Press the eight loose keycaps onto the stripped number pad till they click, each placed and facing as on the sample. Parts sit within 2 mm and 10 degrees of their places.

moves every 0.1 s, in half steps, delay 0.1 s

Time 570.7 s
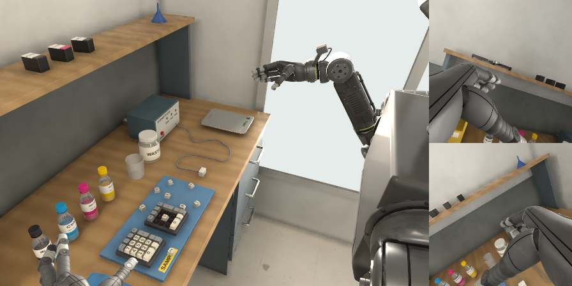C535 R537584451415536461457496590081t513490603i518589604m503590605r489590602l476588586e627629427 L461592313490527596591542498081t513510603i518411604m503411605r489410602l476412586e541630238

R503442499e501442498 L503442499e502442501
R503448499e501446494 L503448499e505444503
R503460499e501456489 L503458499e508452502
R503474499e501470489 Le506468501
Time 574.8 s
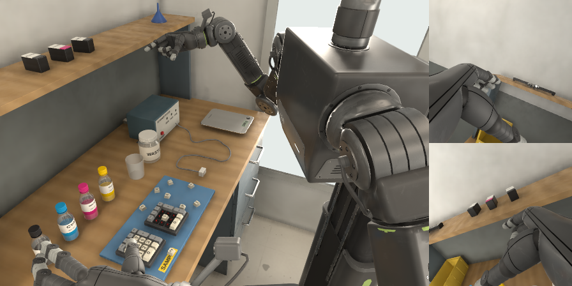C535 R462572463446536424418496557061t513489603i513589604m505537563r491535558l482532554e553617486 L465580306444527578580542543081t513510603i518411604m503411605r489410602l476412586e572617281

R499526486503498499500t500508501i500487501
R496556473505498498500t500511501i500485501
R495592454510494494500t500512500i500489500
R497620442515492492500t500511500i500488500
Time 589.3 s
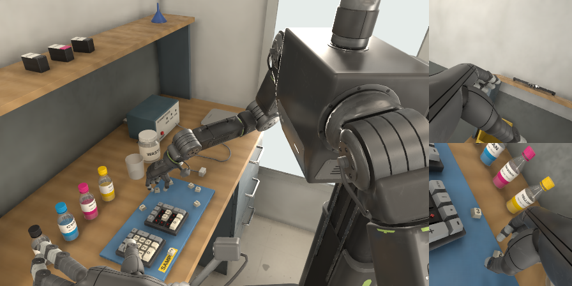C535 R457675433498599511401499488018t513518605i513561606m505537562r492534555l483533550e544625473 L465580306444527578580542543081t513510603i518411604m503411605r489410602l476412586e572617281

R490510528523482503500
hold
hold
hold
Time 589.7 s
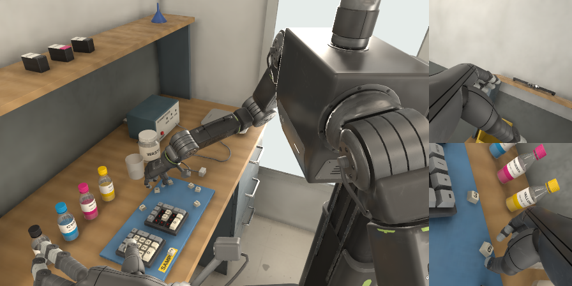C535 R455677438495597523403500478018t513518605i513561606m505537562r492533556l483533550e541623476 L465580306444527578580542543081t513510603i518411604m503411605r489410602l476412586e572617281

hold
R501508498t500507500i500494500
R502514496499502502500
R502516496t500506500i500494500
R502512496t499506500i500493500
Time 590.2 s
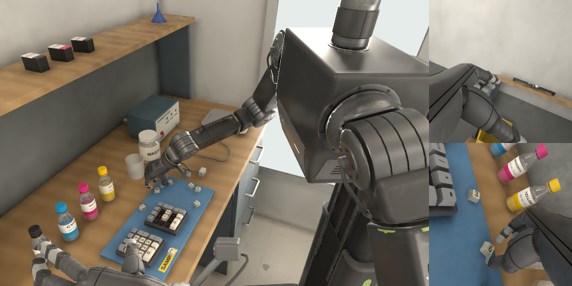C535 R455678438494597524403500478011t513523605i513557606m505537562r492533556l483533550e541623476 L465580306444527578580542543081t513510603i518411604m503411605r489410602l476412586e572617281

Rt499506500i500494500
Rt500506500i501493500
R502502501t501503499i501496499
Rt501504498i501495498m500500499r500501498l500500499
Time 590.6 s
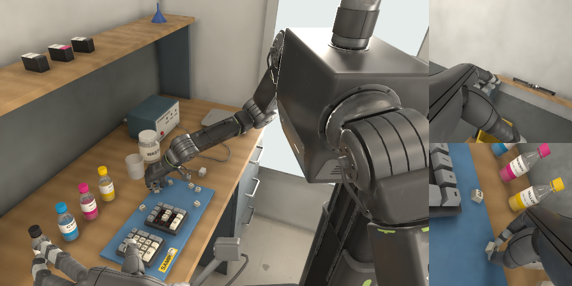C535 R455679438494597523402499478004t512528605i513551606m505537562r492533556l483533550e541624475 L465580306444527578580542543081t513510603i518411604m503411605r489410602l476412586e572617281

Rm500500498r500500498
Rm500500497r500500498l500500498
hold
hold
R504492502
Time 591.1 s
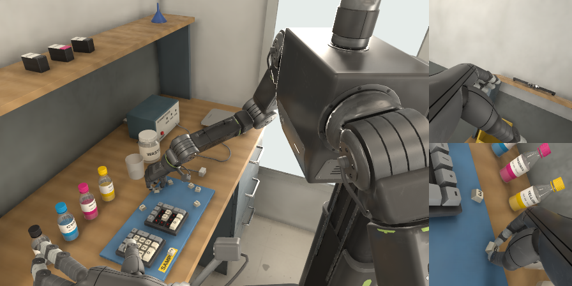C535 R455679438494597523402499478004t512528605i513551606m505537560r492534553l482533548e541624475 L465580306444527578580542543081t513510603i518411604m503411605r489410602l476412586e572617281

R503482499500498500500
R506466494500482500500
R507452486500462500500e483462550
R512444477500436500500
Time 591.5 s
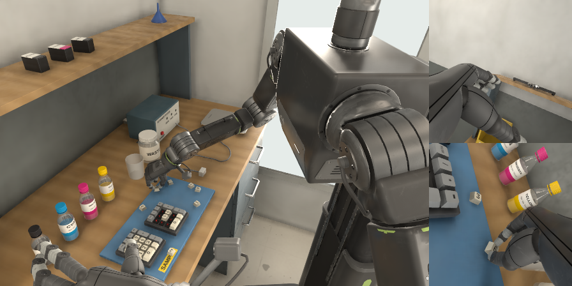C535 R455676437493597523403499474004t513528605i513551606m505537559r492534553l482533548e541623476 L465580306444527578580542543081t513510603i518411604m503411605r489410602l476412586e572617281

R516444470500416500500
R519460465498402499500
R520476463498394499500
R520490463498392499500
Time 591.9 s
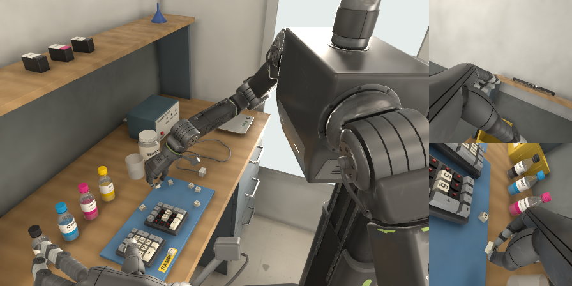C535 R457669432484597519425500434004t513528605i513551606m505537559r492534553l482533548e536613487 L465580306444527578580542543081t513510603i518411604m503411605r489410602l476412586e572617281

R518496466498394499500
R516496465498394499500
R515496467498394499500e438470494
R514496465498392499500
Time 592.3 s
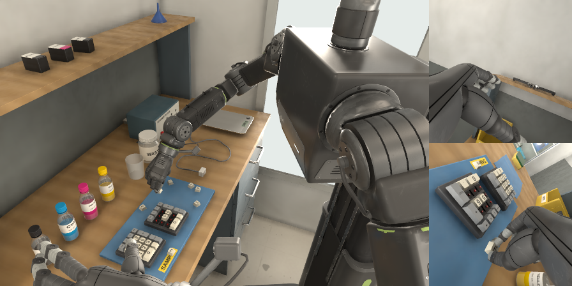C535 R459668426477597508474501404004t513528605i513550606m505537559r492534553l482533548e526602493 L465580306444527578580542543081t513510603i518411604m503411605r489410602l476412586e572617281

R515496463496392500500
R514496460496390500500
R515496458496390498500
R513496457496390498500
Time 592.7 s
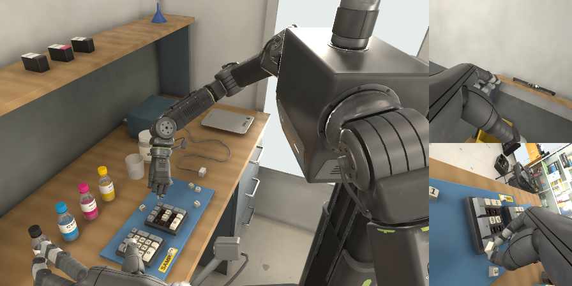C535 R462668420477597493531501405004t513528605i513550606m505537559r492534553l482533548e517602489 L465580306444527578580542543081t513510603i518411604m503411605r489410602l476412586e572617281

R513496457498392499500e418498432
R513504462498400499500e412482431
R511512467500410500500e413470434
R509516475501430498500e427470441
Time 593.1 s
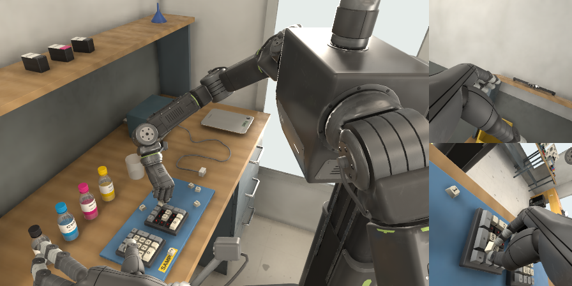C535 R464669413485597481578500437004t513528605i513550606m505537559r492534553l482533548e506602479 L465580306444527578580542543081t513510603i518411604m503411605r489410602l476412586e572617281

R507514483501448498500e444476452
R505508491501468498500e467484469
R502502496500484500500e482490483
hold
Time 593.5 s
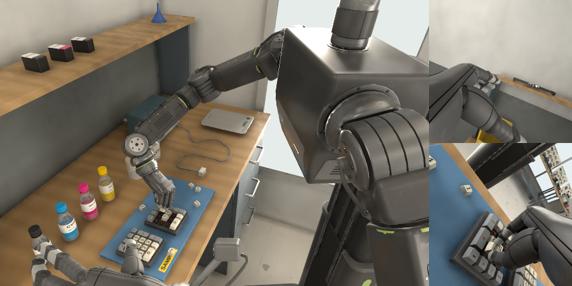C535 R465671410491597478592499461004t513528605i513550606m505537559r492534553l482533548e496599471 L465580305444527578580542543081t513510603i518411604m503411605r489410602l476412586e572617281

R502500501
hold
hold
R499502502500504500500
R499504502500508500500e497496501
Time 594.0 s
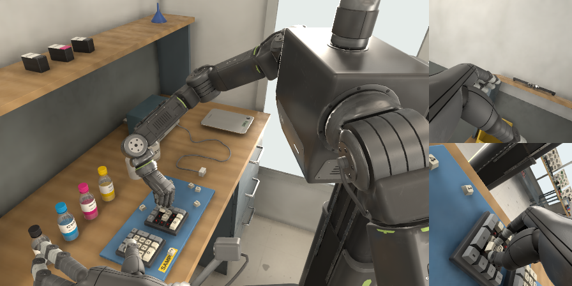C535 R465671410492597477593499463004t513528605i513550606m505537559r492534553l482533548e495598471 L465580306444527578580542543081t513510603i518411604m503411605r489410602l476412586e572617281

R499504502e496492500
Re494490499
R502502501
hold
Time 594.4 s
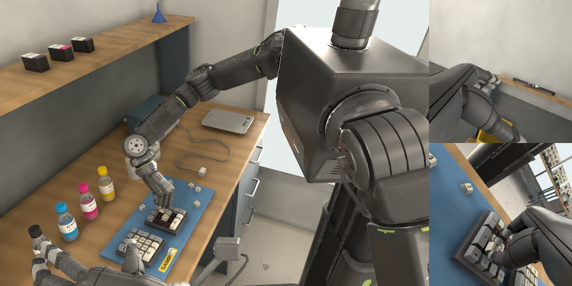C535 R464672410491597478591499459004t513528605i513550606m505537559r492534553l482533548e494597471 L465580306444527578580542543081t513510603i518411604m503411605r489410602l476412586e572617281

hold
hold
Rt501503499i500497499r500501499
Rt500501500i500499500r500500499
Rt500499500i500501500r500500501
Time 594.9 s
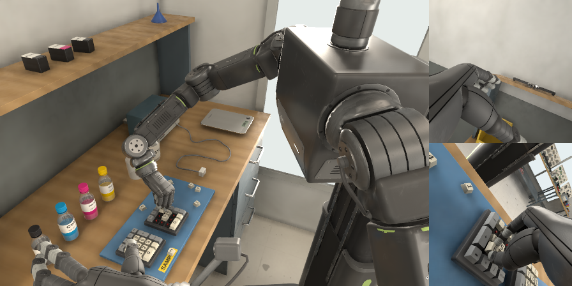C535 R464672410491597478591499459004t513527605i513550606m505537559r492534553l482533548e494597471 L465580306444527578580542543081t513510603i518411604m503411605r489410602l476412586e572617281

Rt500499500i500501500r500500501
Rt500498500i500502500
Rt500498500i500503500
Rt500495500i500507500
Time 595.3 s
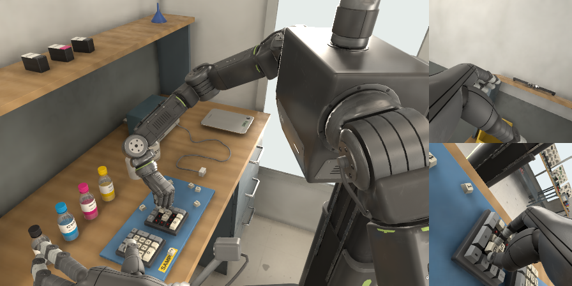C535 R464672410491597478591499459006t513526605i513552606m505537559r492534554l482533548e494597471 L465580306444527578580542543081t513510603i518411604m503411605r489410602l476412586e572617281

Rt500493500i499508500m500500502r500500501l500500501
Rt500495500
Rr500500501l500500501
Rm500500501l500500502
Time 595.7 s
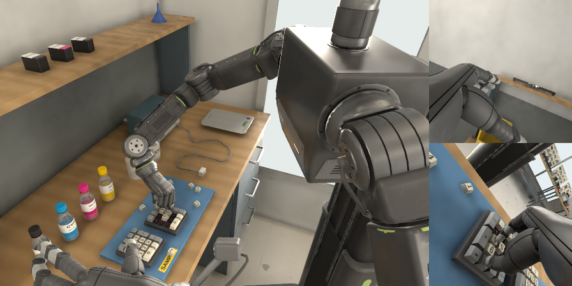C535 R464672410491597478591499459016t512519605i513559606m505537561r492534554l482533548e494597471 L465580306444527578580542543081t513510603i518411604m503411605r489410602l476412586e572617281

Rr499500501
R501498503m500500501
R495494504503500504500
R487488507503500508500
R481488510505500512500
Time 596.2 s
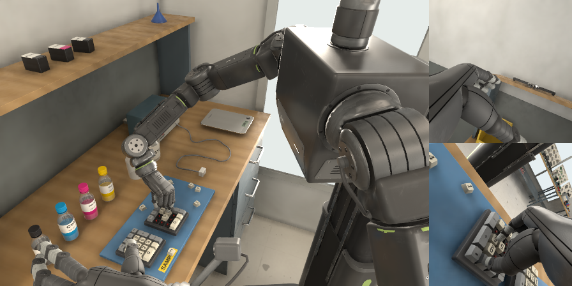C535 R463671410489597479591501459018t512519605i512560606m506537562r491534555l482533550e494596471 L465580306444527578580542543081t513510603i518411604m503411605r489410602l476412586e572617281

R477492513504500514500
R483500511505500512500
R489506508
R495508504
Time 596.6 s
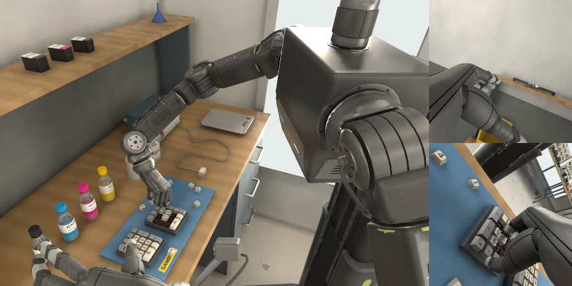C535 R460671412484597481591507459018t512519605i512560606m505537562r491534555l482533550e494595472 L465580306444527578580542543081t513510603i518411604m503411605r489410602l476412586e572617281

R499508502
R502506501
hold
hold
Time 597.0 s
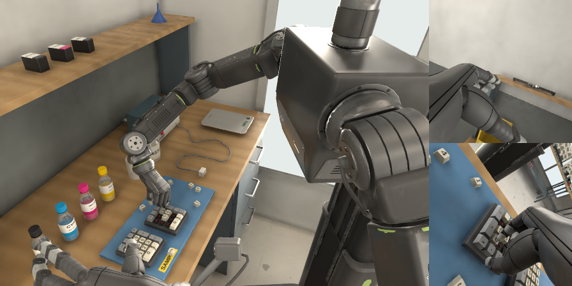C535 R460672412483597481591508460017t512519605i512560605m506537562r491534555l482533550e494595471 L465580306444527578580542543081t513510603i518411604m503411605r489410602l476412586e572617281

R502496501i501500500
R504490497
R511490483495502502500
R521492459490506502500
R536496431482510504500e507512499
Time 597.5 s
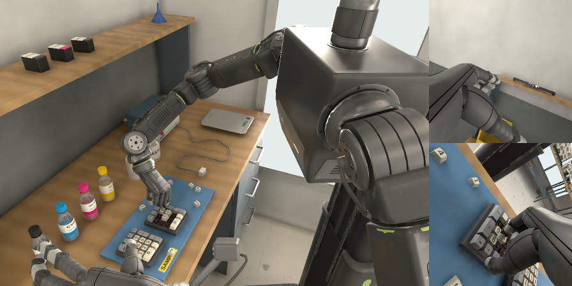C535 R460671411483596480591508459017t512519605i513560605m505537562r491534555l482533550e494595472 L464580306444527578580542543081t513510603i518411604m503411605r489410602l476412586e572617281

R546498409478514504500
R553498395474516507500
R556500389472516506500
R553504395472516506500
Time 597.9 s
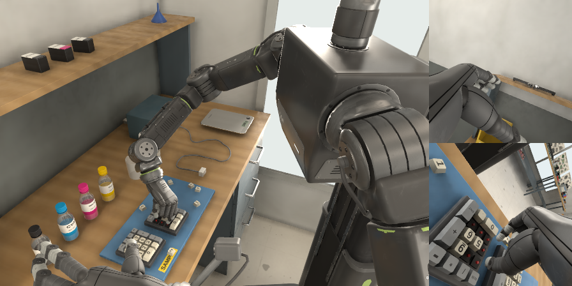C535 R467671396478593471587505452017t512519605i513560605m505537562r491534555l482533550e495598471 L465580306444527578580542543081t513510603i518411604m503411605r489410602l476412586e572617281

R549510404474514507500
R538518423479512505500
R529526445484510505500
R518524466e507520483
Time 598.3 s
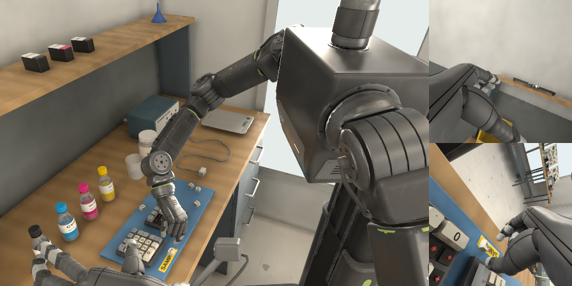C535 R474673381473588462584501445017t512519605i513560605m505537562r491534555l482533550e498604468 L465580305444527578580542543081t513510603i518411604m503411605r489410602l476412586e572617281

R510520485
hold
hold
hold
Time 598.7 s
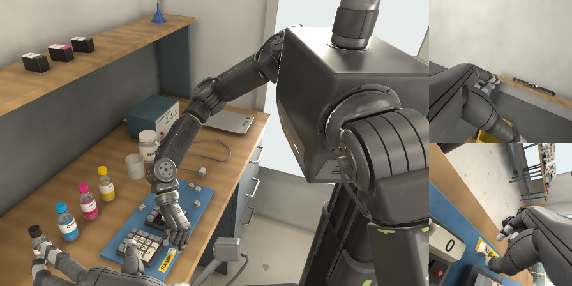C535 R475676378471587459582500443017t512519605i513560605m505537562r491534555l482533550e499607466 L465580305444527578580542543081t513510603i518411604m503411605r489410602l476412586e572617281

hold
R502508501t500504500i499497500
R503516499t501504499i500497499
R503520499498500499500t500504499i500496499m500500498r500500499l500500499
R503518499t500501500i500499500m499500500r501500500l501500500
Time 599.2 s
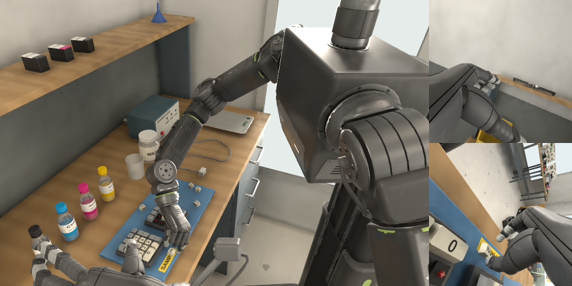C535 R475677378471587459582500443014t513521605i513558605m506537562r491534555l482533550e499607466 L465580306444527578580542543081t513510603i518411604m503411605r489410602l476412586e572617281

R502512501t500502500i500498500m500500499r500500499l500500499
Rm500500499r500500499l500500499
Rt500499500i500499500m500500501r500500501l500500501
Rt500499500r500500501l500500501
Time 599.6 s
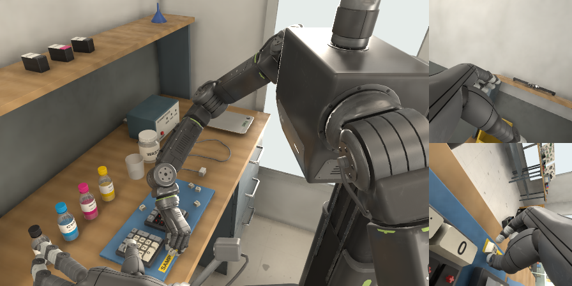C535 R475679378472587459582500443010t513524604i513556605m505537561r492534554l482533549e500609465 L465580305444527578580542543081t513510603i518411604m503411605r489410602l476412586e572617281

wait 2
Rt500504500i500496500
hold
Rt500504500i500496500
Rt500504500i500496500
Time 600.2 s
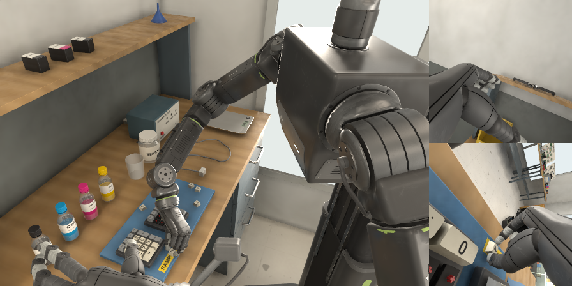C535 R475679378472587459582500443007t513525604i513553605m505537562r492534555l482533550e500609464 L465580305444527578580542543081t513510603i518411604m503411605r489410602l476412586e572617281

Ri500496500
Rt500501500i500498500
Rt500502499i500498499m500500499r500500499l501500499
Rt500504499i501496499m500500498r500500498l501500498
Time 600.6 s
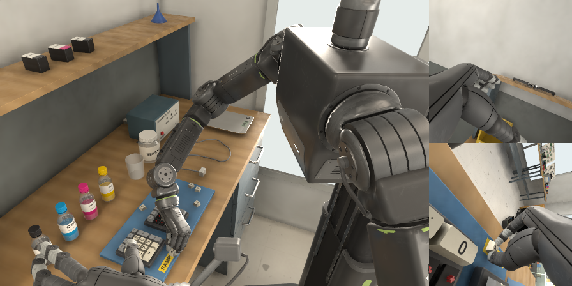C535 R475679378472587459582500443005t513527605i513551606m505537562r492534555l482533550e500609464 L465580306444527578580542543081t513510603i518411604m503411605r489410602l476412586e572617281

Rm500500497
Rr500500498l500500498
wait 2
R502492501
R501482503500502500500
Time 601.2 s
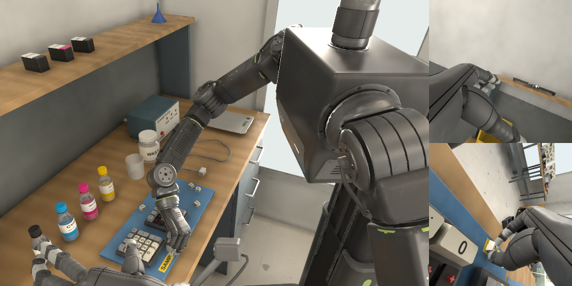C535 R475679378472587459582500443004t513527604i513551606m505537559r492534553l482533548e500609464 L465580305444527578580542543081t513510603i518411604m503411605r489410602l476412586e572617281

R500466513500518500500
R500452525502540501500
R499446540502568501500
R501446550500588500500
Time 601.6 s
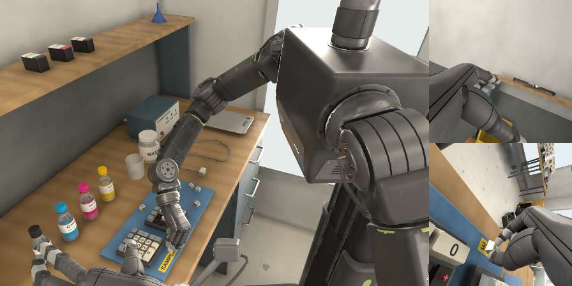C535 R475675379468587462577500437004t513527604i513551606m505537559r492534553l482533547e501606469 L465580305444526578580542543081t513510603i518411604m503411605r489410602l476412586e572617281

R501458555496600500500
R499472554496606500500
R496484554495610502500
R490494558496612503500
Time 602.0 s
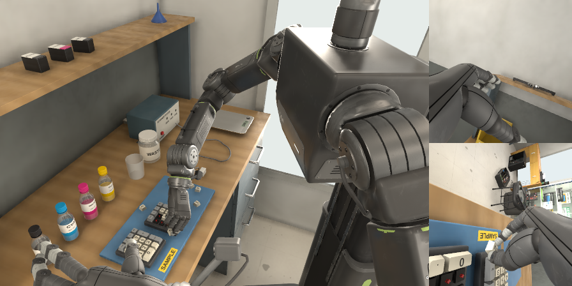C535 R474669388454587483537501407004t513527604i513551606m505537559r492534553l482533547e510605481 L465580306444526578580542543081t513510603i518411604m503411605r489410602l476412586e572617281

R487504559498608504500
R488514557501598503500
R491518547501578503500
R495518536501558503500
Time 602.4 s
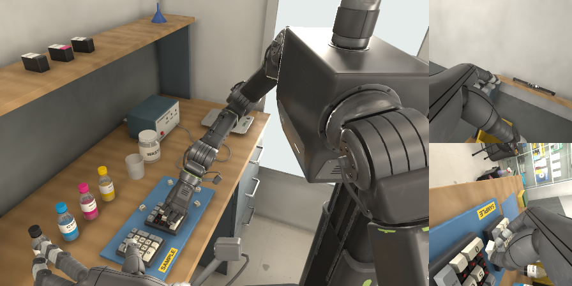C535 R472669397452587509482500402004t513528604i513551606m505537559r492534553l482533547e530617481 L465580306444526578580542543081t513510603i518411604m503411605r489410602l476412586e572617281

R500514522502536501500
hold
R502504505
hold
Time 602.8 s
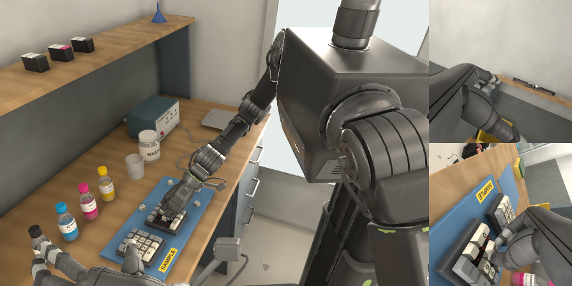C535 R472671402455587520458500409004t513528604i513551606m505537559r492534553l482533547e538622477 L465580306444527578580542543081t513510603i518411604m503411605r489410602l476412586e572617281

hold
hold
R503504499500508500500t501503499i500496499
R501508498500516500500
R501512498500516500500
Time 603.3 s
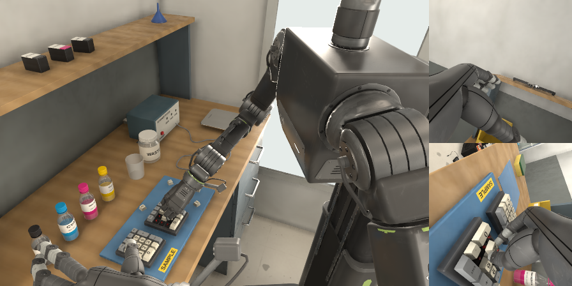C535 R472671402455587522456500410004t513527604i513551606m505537559r492534553l482533547e539622477 L465580306444527578580542543081t513510603i518411604m503411605r489410602l476412586e572617281

R501512498
R503512499501506503500
R502512501
R502512501
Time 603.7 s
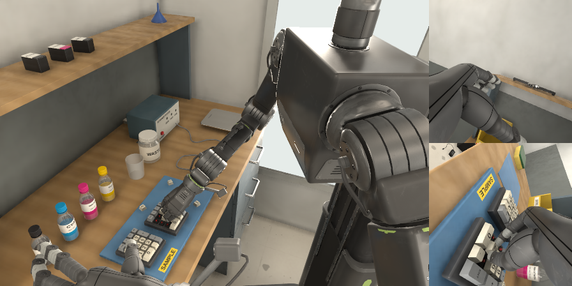C535 R472673401457587525450500413004t513527604i513551606m505537559r492534553l482533547e541625473 L465580305444527578580542543081t513510603i518411604m503411605r489410602l476412586e572617281

R502512501500500500500
hold
hold
hold
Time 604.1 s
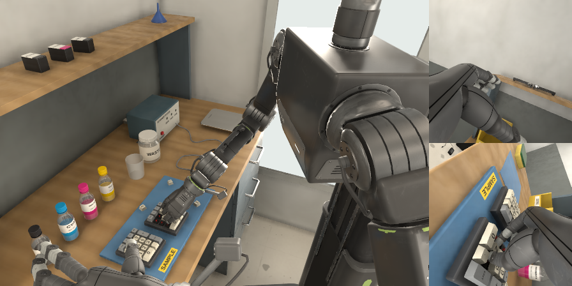C535 R472675401456586525449500414005t513527604i513551606m505537559r492534553l482533547e541625473 L465580306444527578580542543081t513510603i518411604m503411605r489410602l476412586e572617281

R502502501i500498499
R502496501500500500500t500501500i500499500
R502486501t500499500i500501500
R502476505t500498500i500501500
R504474522494502490500t500498500i500502500
R510478546486504479500t500496500i499506500m500500501r500500501l500500501
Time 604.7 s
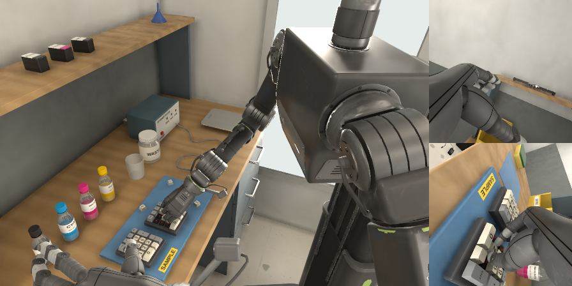C535 R472673401457586525449500414006t513526604i513551606m505537559r492534553l482533547e541625473 L465580306444527578580542543081t513510603i518411604m503411605r489410602l476412586e572617281

R514486577477508463500t500493500i499509500m500500502r500500502
R516492603469510452500i500507500l500500501
R517494618464512445500l500500501
R518496625459514440500t500499500m500500501r500500501l500500501
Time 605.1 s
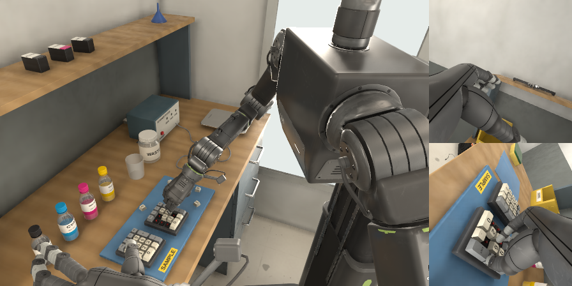C535 R474671413476596515446500416017t512519604i513560606m505537561r492534554l482533549e539613488 L465580305444526578580542543081t513510603i518411604m503411605r489410602l476412586e572617281

R520504628458514437500
R518512629457516439500e484396569
R513522625459518445500l501500501
R509526611462516453500
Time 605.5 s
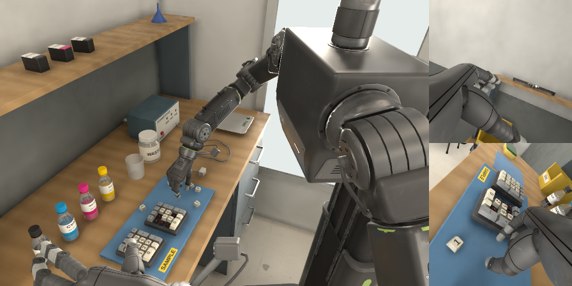C535 R478673430506600497442501419018t512519604i513560606m505537562r492534555l482533549e536599499 L465580306444527578580542543081t513510603i518411604m503411605r489410602l476412586e572617281

R506522587469514465500
R504516561475510475500
R505508534
hold
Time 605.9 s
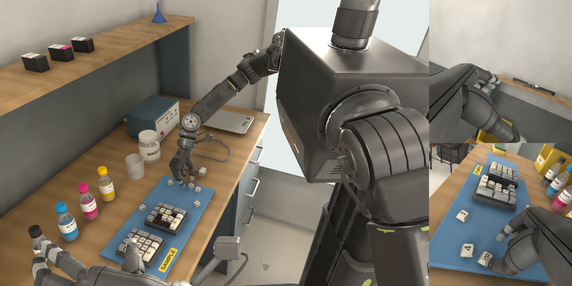C535 R480676444527594478436500423018t512519604i513560606m505537562r492534555l482533550e537595501 L465580306444527578580542543081t513510603i518411604m503411605r489410602l476412586e572617281

hold
hold
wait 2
R509506496t500505500i500494500
R515512490499500497500
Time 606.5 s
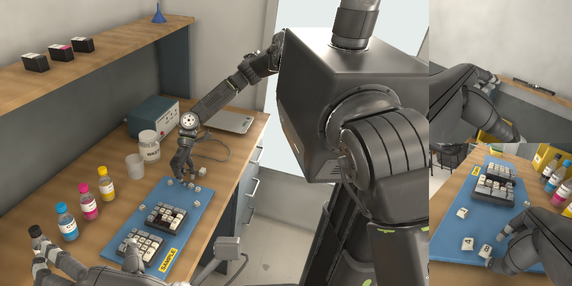C535 R481677446529592475435500424018t512519604i513560606m505537562r492534555l482533550e537596501 L465580306444527578580542543081t513510603i518411604m503411605r489410602l476412586e572617281

R515516488t500505500i500494500
R511514492t500504500i500494500
R506508497t500504500i500494500
Rt500504500i501493500
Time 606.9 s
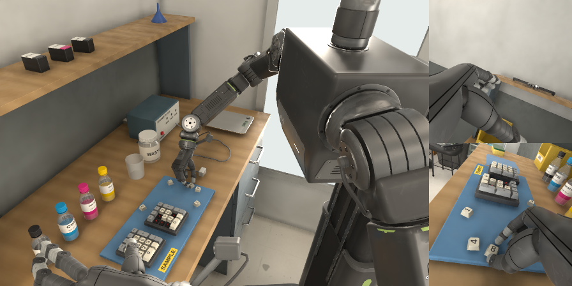C535 R483679445530592474435500424008t513524604i513553606m505537562r492534555l482533550e537597500 L465580306444527578580542543081t513510603i518411604m503411605r489410602l476412586e572617281

Rt500504500i501493500
Rt500503499i501495498l500500499
Rm500500499r500500499
Rm500500498r500500498l500500498
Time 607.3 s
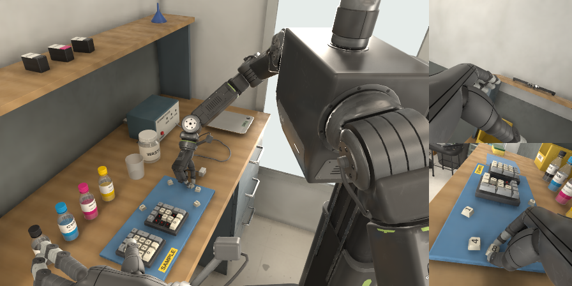C535 R483679445530592474435500424005t513526605i513549607m505537562r492534555l482533550e537597500 L465580306444527578580542543081t513510603i518411604m503411605r489410602l476412586e572617281

Ri500497499
hold
R503498499
R503492499
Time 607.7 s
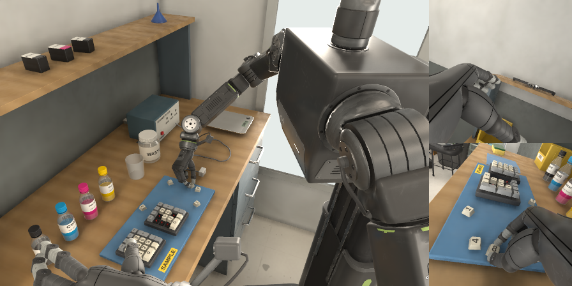C535 R483679445530592475435500424005t513526604i513550606m505537560r492533553l482533548e537597500 L465580306444527578580542543081t513510603i518411604m503411605r489410602l476412586e572617281

R502482496500502500500
R493466483500516500500
R484454467500534500500
R473450448500552500500
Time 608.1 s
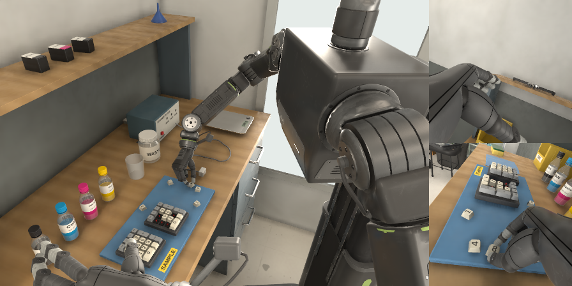C535 R482677444530592474433501426005t513526604i513550606m505537560r492533553l482533548e538595501 L465580306444527578580542543081t513510603i518411604m503411605r489410602l476412586e572617281

R469452434500562500500
R466456419497570501500e518528487
R461468407496580503500e552594453
R454480403498590504500e580648409
